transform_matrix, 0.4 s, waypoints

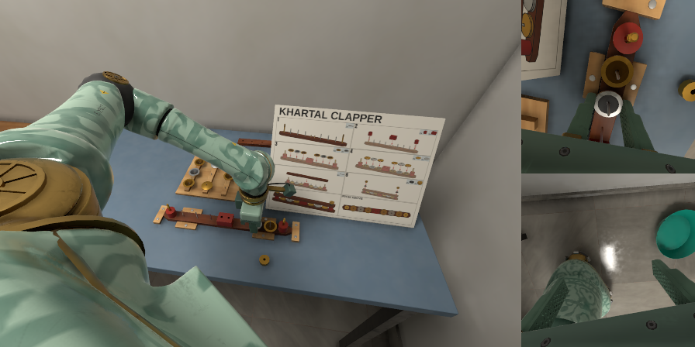R 47 -493 764, -1 0 -100, -72 -69 1, 110. L 364 307 845, 1 0 -100, -83 -56 -1, 33. Base. Head 43 46. Camera 116 55 1401, 51 48 -72, 68 -73 0
right matrix: 0.692 -0.722 -0.010 0.047 -0.722 -0.692 0.002 -0.493 -0.008 0.006 -1.000 0.764; gripper: 0.110
left matrix: 0.564 -0.825 0.009 0.364 -0.825 -0.564 0.005 0.307 0.001 -0.010 -1.000 0.845; gripper: 0.033
base: 0.000 0.000 0.000
head: 0.752 0.798

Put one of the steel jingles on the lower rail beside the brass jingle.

left matrix: 0.565 -0.825 0.011 0.364 -0.825 -0.565 0.004 0.307 0.002 -0.011 -1.000 0.845; gripper: 0.048
head: 0.750 0.798
